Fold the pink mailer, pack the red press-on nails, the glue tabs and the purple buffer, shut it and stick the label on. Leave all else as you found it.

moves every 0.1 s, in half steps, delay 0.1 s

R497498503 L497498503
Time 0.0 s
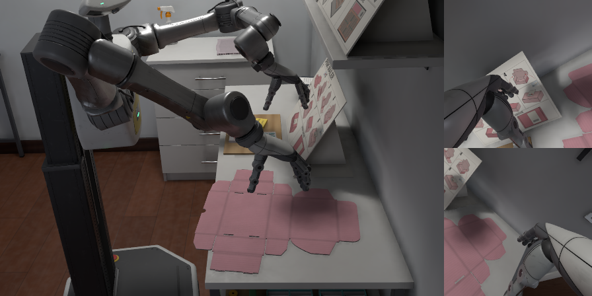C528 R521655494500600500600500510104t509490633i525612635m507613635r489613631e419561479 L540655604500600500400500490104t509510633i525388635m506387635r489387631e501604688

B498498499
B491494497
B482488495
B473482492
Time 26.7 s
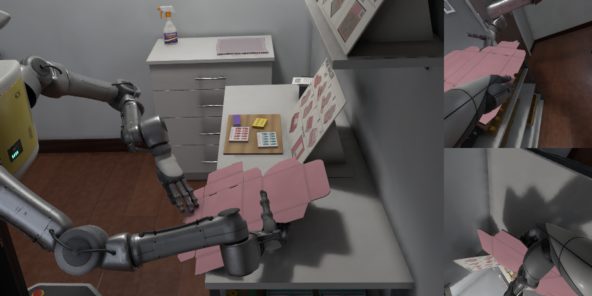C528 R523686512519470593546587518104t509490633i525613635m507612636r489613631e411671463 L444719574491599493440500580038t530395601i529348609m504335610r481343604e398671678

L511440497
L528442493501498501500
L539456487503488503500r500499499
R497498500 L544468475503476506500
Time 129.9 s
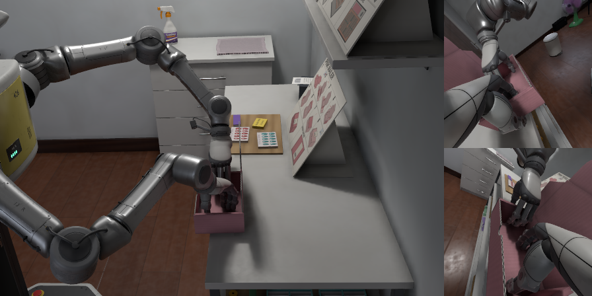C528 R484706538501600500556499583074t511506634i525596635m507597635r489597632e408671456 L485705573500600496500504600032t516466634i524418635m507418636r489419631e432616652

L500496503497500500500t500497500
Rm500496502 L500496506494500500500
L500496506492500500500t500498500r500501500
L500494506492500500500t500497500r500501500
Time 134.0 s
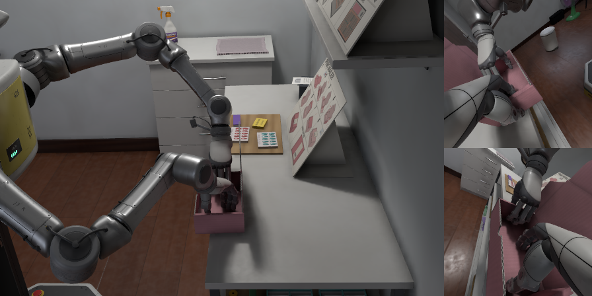C528 R484706538501600500556499583070t512509634i525596635m506595635r489597632e408670456 L485706575500600505499495600005t519449632i524429634m506426633r489427631e433611648

R525482499t499495500m500501500 L525498499t504467480i498521493m500508498r500506499
R531492499500502500500t499492499m500501499 L531498499500502500500t503468481
R532498497 L535498497t503468480
R534498496500502500500 L538500497501502499500t503468480i499522493
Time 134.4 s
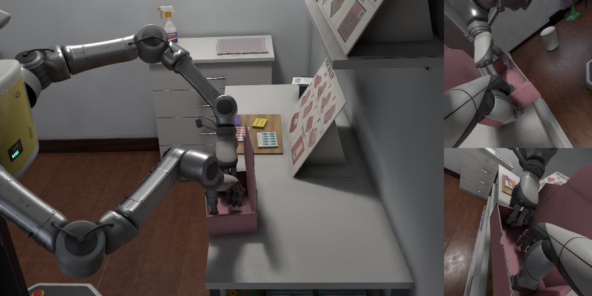C528 R489704537500600501556500583070t512510635i525596635m507596636r489597632e411667459 L490705574500600505500495600003t519446632i524427634m507427633r488428631e434613645

R534498496501504499500 L537500496501502499500t503468480
R532498497 L535500497t503468480
R530500497 L532500497501502499500t503468480
R518510498499502499500 L520498499t503468480
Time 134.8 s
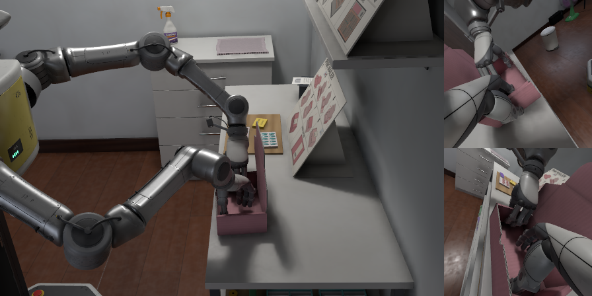C528 R497703537500600501558499582074t511506634i525596635m507596635r489597632e415664463 L499705574500600505502495600003t519446632i525427634m507427634r488428631e437619638

R506520500 Lt503468480
R497524500 Lt503469480
R496522499 Lt503469480m499508497
R496520499 L497500500500500500500t503469480
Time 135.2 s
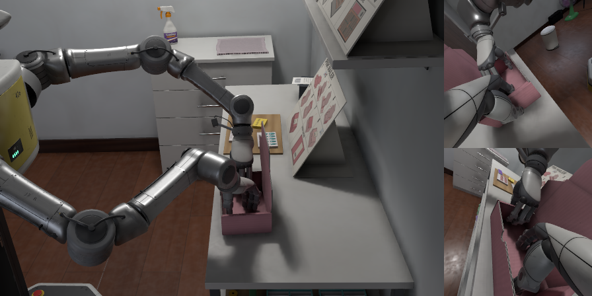C528 R499706537501600501558499581074t511506634i525596635m507596635r489597632e415666465 L501705574500600505502495600003t519446632i525427634m507427634r488428631e437619637

L500500500t503469480
R497520497 Lt503469480
Rm500501501 Lt503469480
Rt500500501 Lt502469481
Lt502469481
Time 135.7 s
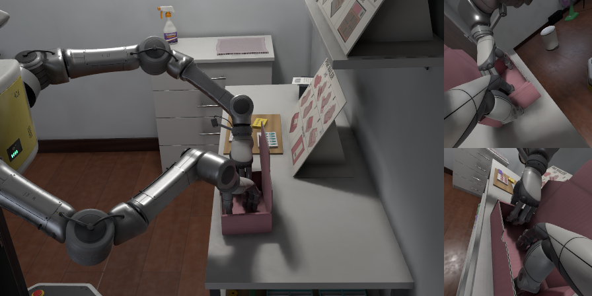C528 R499706537501600500558499581074t511506633i525596635m507595635r489597632e415666465 L501705574500600505502495600003t519446632i525427634m506427634r488428631e437620637

Rm499502502 Lt502469481
Lt502469481
Lt501484492i499512497m500504499r500503499
Rm499503501 L500498500t500500499i500501500m500501500r500501500
Lt500501500i500499500m500499500r500499500
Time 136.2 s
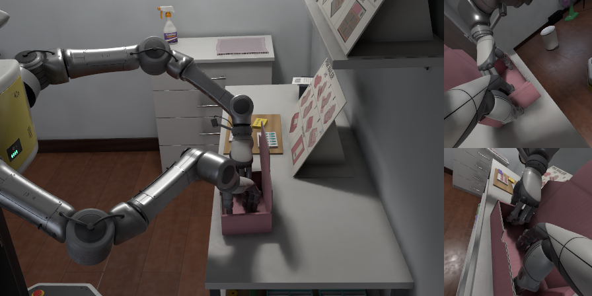C528 R499706537501600500558499581074t511505634i525596635m507595635r489597632e415666465 L501705574500600505502495600005t519448632i525426635m506426634r488428631e437620637

Rm499504501 L500498500
L497482494
L497456486
Rt500501500m499505502 L498438482496494502500t500502499i500497500m500496500r500496500
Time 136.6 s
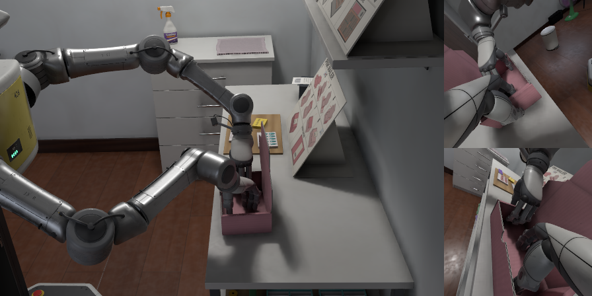C528 R499706537501600500558499581074t511505634i525596635m506595635r489597632e415665465 L500702573500600505502495600010t518451633i525425634m506425634r488427631e437617637

L498440485490486508500t498510500i500493501m500493501r500494500
L498448493486478512500t498515499
L500460503485474516500t497519499r500498500
Rm500506501 L500468511482470516500t497516499i500499500m500500501r500501500
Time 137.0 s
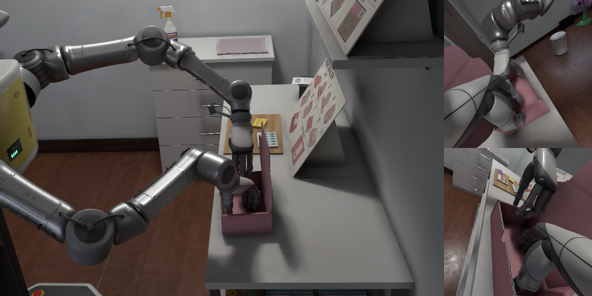C528 R499706537501600500558499581073t511506634i525596635m506595635r489597632e415666465 L500691571493600497489503599033t516468633i525419635m506419635r488421631e436612641

L499474518482470516500t499506501i500501500r500502500
L498476523482470516500t500499501i500502500m500502500r500503500
L497480527481470518500i500503500m500502500r500503500
Rt500500499 L497484530482470516500i500503500m500503500r500503500
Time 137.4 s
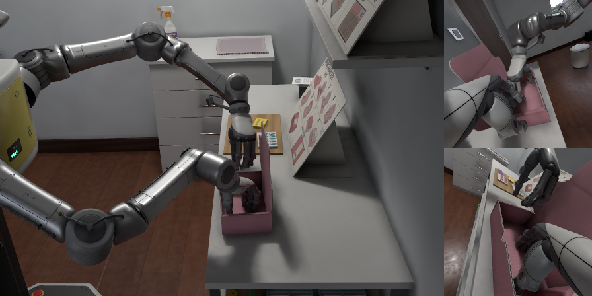C528 R499706537501600500558499581073t511506634i525596635m507595635r489597632e415666465 L499686574485598483469511594038t515474634i525420635m506420635r488423631e433612648

L496486531482470516500i500503500m500503500
Rm499506502 L496486531482470516500i500503500m500503500
Rt500501500 L496486531482470516500m500503500
Rt500501501m499507502 L496488531482470516500i500503500
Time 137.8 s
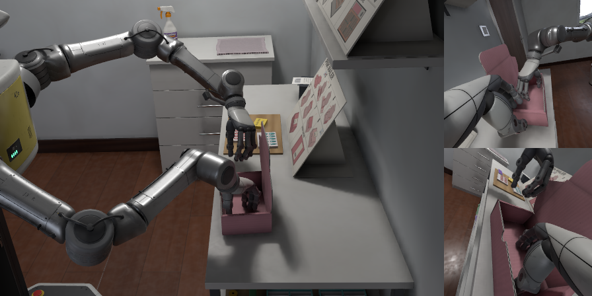C528 R499706537501600501558499581074t511506633i525596635m507596635r489597632e415666465 L498682580480592467448518583033t515473634i525424635m506424635r488426631e428612659

L496490531482470516500m500502500
L500490533482470516500
L503492532482470516500
L508494532482470516500
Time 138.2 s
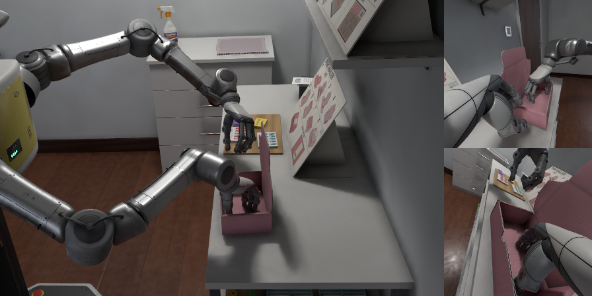C528 R499706537501600501558499581074t511506634i525596635m507595635r489597632e415666465 L498680587479583449427521565030t515473634i525426635m506426635r488426631e421615671

L513498531482470516500
L517500529482470516500
Rm499508501 L518502528482470516500
L521502522482470516500
